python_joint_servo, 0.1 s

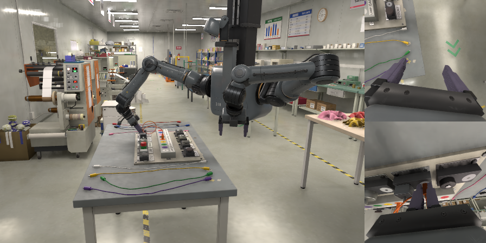R joints -45 126 -25 83 -44 59 -51, 218 -627 882, -45 35 -83, -59 -81 -2, 13. L joints 129 52 -116 127 -68 50 -157, 309 181 1068, -41 -29 -87, -57 82 0, 94. Torso joints 377. Base. Camera 1284 850 1408, -68 -69 -24, -71 70 1
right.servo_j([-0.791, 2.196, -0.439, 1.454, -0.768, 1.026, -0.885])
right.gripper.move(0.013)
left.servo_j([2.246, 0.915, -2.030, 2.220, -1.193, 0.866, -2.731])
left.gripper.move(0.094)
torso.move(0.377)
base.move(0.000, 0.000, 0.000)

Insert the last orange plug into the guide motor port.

right.servo_j([-0.708, 2.153, -0.464, 1.522, -0.758, 0.926, -0.859])
right.gripper.move(0.000)
left.servo_j([2.253, 0.921, -2.033, 2.222, -1.202, 0.870, -2.738])
torso.move(0.376)
